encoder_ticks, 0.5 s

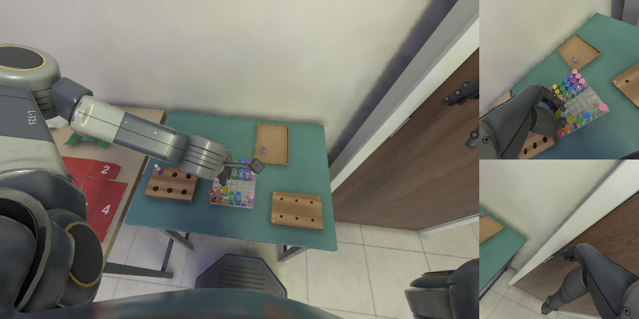R joints 81 76 -54 100 73 -91 8, 452 -420 1210, 0 0 -100, 100 0 0, 96, tips 15 -12 123, 21 106 124, 4 106 125, -13 107 122, -28 104 102. L joints 30 89 -116 122 -131 72 -77, 358 83 992, -21 0 -98, -98 0 21, 9, tips 14 -35 124, 23 -59 125, 6 -59 125, -10 -43 56, -22 -42 51. Torso joints 699. Base. Head 7 59. Camera 101 7 1545, 51 6 -86, 12 -99 0
2974,2907,1438,3188,2882,1013,2142,96,15,-12,123,21,106,124,4,106,125,-13,107,122,-28,104,102,2394,3063,726,3435,552,2871,1174,9,14,-35,124,23,-59,125,6,-59,125,-10,-43,56,-22,-42,51,699,0,0,2048,2125,2718

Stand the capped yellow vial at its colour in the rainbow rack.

2974,2907,1437,3187,2882,1013,2142,96,15,-12,123,21,106,124,4,106,125,-13,107,122,-28,104,102,2387,3038,694,3439,510,2874,1204,0,15,-54,118,22,-50,121,5,-49,121,-11,-42,56,-21,-41,52,699,0,0,2048,2125,2718
